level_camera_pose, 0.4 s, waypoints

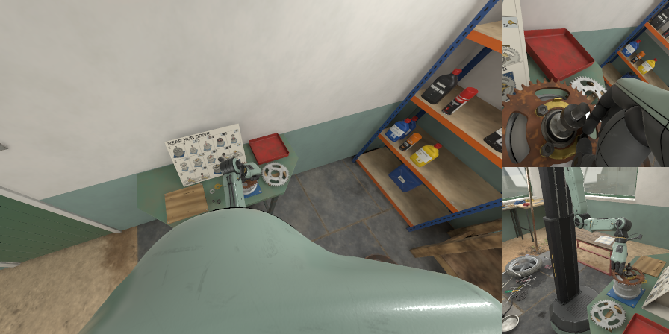R -14 849 460, -7 100 -6, 79 9 61, 1, tips 23 41 129, 24 68 130, 8 52 83, -13 48 74. Base. Head -14 58. Camera 993, 0 84 53, 100 0 0
R497712365493600494579509561001t500500500i500500500m500500500r500500500 B500500500 E500500

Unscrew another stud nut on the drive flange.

R497712366496600492547508588000t501511495i501493496m500500495r500501496
